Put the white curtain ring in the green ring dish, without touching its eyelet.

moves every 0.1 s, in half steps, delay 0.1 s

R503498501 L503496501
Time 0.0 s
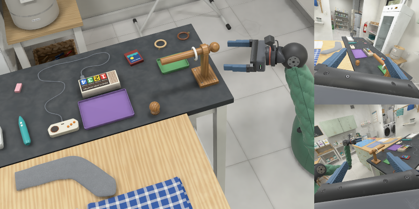C549 R559764686475507403403505525110e630856795 L537776533402507520520503598110e635884488

L502498504
L500498509500498496500
L494500520501496488500
R504496503 L489500532501494484500
L483504544502490477500
L479506552504488471494
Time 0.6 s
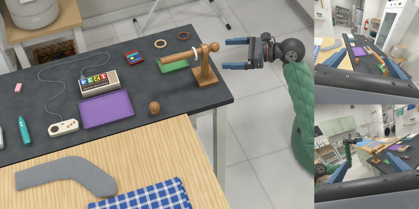C549 R559764686475507403403505525110e630856795 L536777537402513518518501598110e632879484

L477508558502486468500
L476512560503486465495
L477512558503486465500
L479512557504488467500
L481510549502490472494
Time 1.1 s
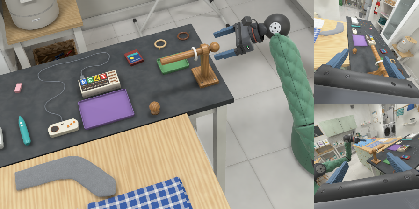C549 R559764686475507403403505525110e630856795 L528781551408540507505494600099e622848471

L488508535502492481500
L495506522502496486500
L497506517504498489500e498438492
L496504515502498490500e486456502
L494504516502496490500e470480512
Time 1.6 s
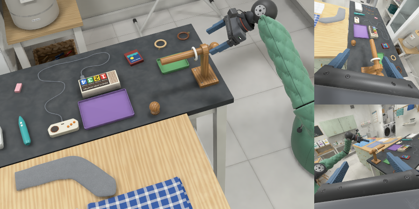C549 R559764686475507403403505525110e630856795 L525783559416555502497492600093e621819464

L496504515500496491500e456512523
L494506520501496488494e431544542
L490512529502494481500e400566568
L483516539503492479500
L481524547503490474495e398536578
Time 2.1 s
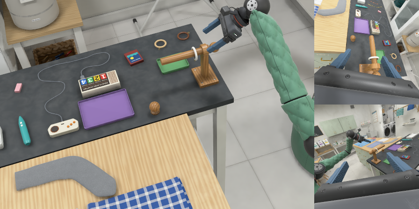C549 R559764686475507403403505525110e630856795 L522786564423564499492491599087e609822471

L480532550503486470500e414504566
L482536546504486467495e432482553
L483544544503486465500e448474539
R504498500 L487548528503488470500e467478525
L489546519503490474500e480480514
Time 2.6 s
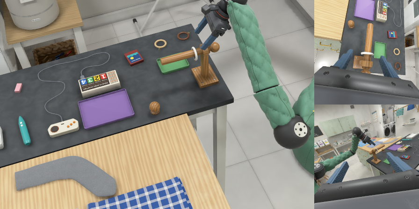C549 R559764686475507403403505525110e630856795 L516795575443582494478493597077e589822485

L495536507504492480500e490486507
L499520503503494488500e495490503
L502510504501498493500e496492502
L504502503e495500504
L503498501500500500500e495504504
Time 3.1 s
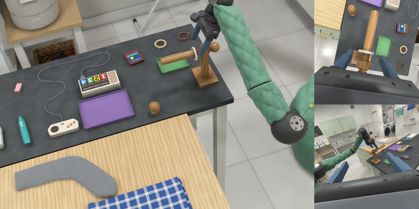C549 R559764686475507403403505525110e630856795 L514804578458590492471495596077e588817485

L503498501
hold
L501498502
L501502502e501496497
L500512500500500500495e507488492
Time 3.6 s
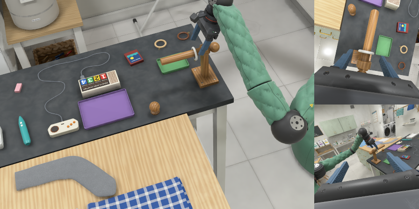C549 R559764686475507403403505525110e630856795 L514805578458590492471495596077e588817485

L498522501e512482488
L496530500500500500495e512490488
L496530500
L497524499
L498518501
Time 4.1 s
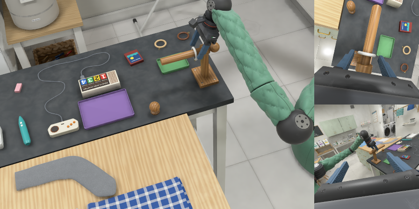C549 R559764686475507403403505525110e630856795 L513811578458590492471495596068e592814482

L501510502
hold
hold
L503496501500500500482
hold
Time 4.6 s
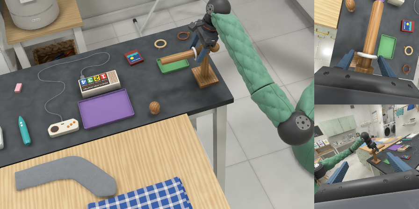C549 R559764686475507403403505525110e630856795 L512814578458590492471495596068e592814481

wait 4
L504496503500500500495
hold
L504494505
L506492504
hold
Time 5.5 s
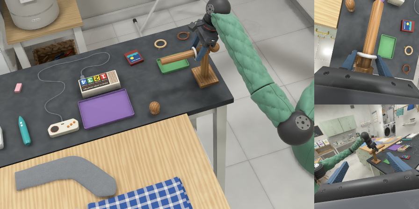C549 R559764686475507403403505525110e630856795 L512814578458591492471495596054e592814481

hold
hold
L495492498
L485486496
L470488492
L456492488
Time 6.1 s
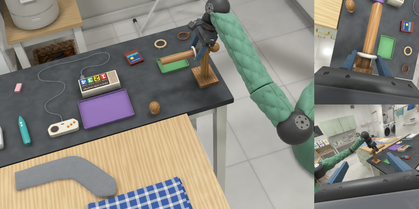C549 R559764686475507403403505525110e630856795 L511813577458591492471495596054e591814482

L440496482
L430496478
L425496478
L425496478
L425496478
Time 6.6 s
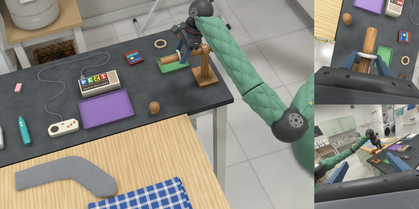C549 R559764686475507403403505525110e630856795 L495812573459591493471495596054e587815486

L425496478
L431496480497504499500
L440496487494510496500
L453496494489520490500
L461496501481526485500
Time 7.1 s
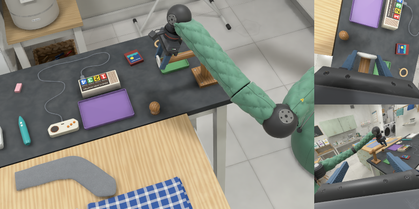C549 R559764686475507403403505525110e630856795 L476813567460591492474497597054e581816492

L469498508481530483500
L473498517481530483500e453484554
L478500524480530481500e460464546
L484500532480530481500e464450542
L493500532481530483500e469446537
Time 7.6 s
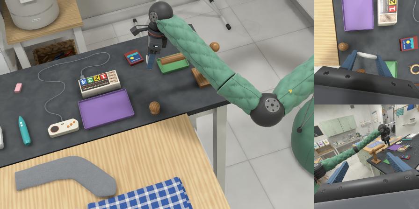C549 R559764686475507403403505525110e630856795 L467813570472595485500515599054e571811502

Re497504495 L499504536482530482500e472446538
Re496504495 L505504538482530480500e472442538
L508506536482528482500e474446539
L513504536482530482500e478446537
L516506534480530481500e481442538
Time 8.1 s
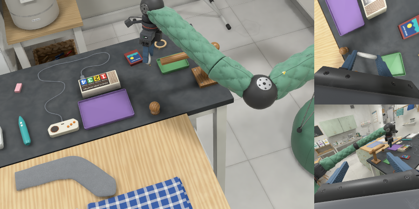C549 R559764686475507403403505525110e630856795 L467815579483595475530529591054e566796509

L519506531480528481500e480446541
L522508532482530480500e481446543
L522508532482530480500e484446541
L524508531482530482500e482442546
L525508530481530483500e485440547
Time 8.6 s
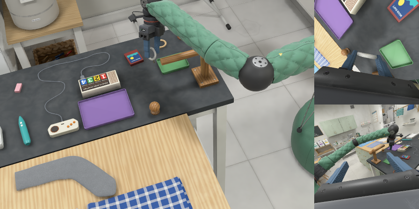C549 R559764686475507403403505525110e630856795 L471819587491592462558536573054e563780516

L526508527482530480500e488440548
L526510527482530480500e488442553
L526510525482528482500e488444554
L526512523480530481500e485464552
L526512523482530480500e481488544
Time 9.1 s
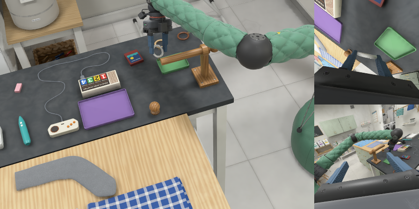C549 R559764686475507403403505525110e630856795 L477822593494585448581535548054e562764525

L528516522482530480500
L527516520482528482500
L528516517480528481500
L528518517480530481500
L527520516480530481500
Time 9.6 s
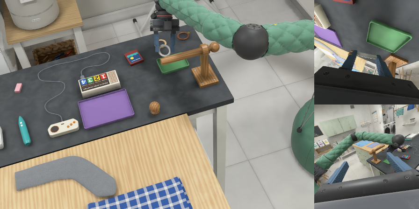C549 R559764686475507403403505525110e630856795 L483827598493577436595525519054e560761531

L526520512482530480500
L523522507482528480500
L520526504482528482500
L513524500484526485500
L509520496487520486500
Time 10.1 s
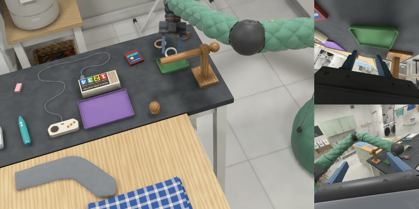C549 R559764686475507403403505525110e630856795 L489834601487566426599509490054e558760536

L505512496491514491500
L503508496495508494500
hold
L502498499500502500500
hold
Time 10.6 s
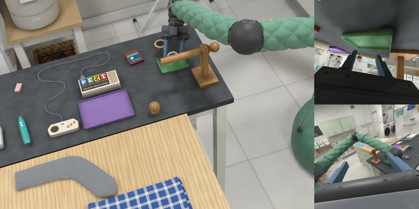C549 R559764686475507403403505525110e630856795 L489838600483562423598500478054e558761537

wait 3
L502496499
hold
L502496499
hold
hold
L502500499498500501500
L503506501
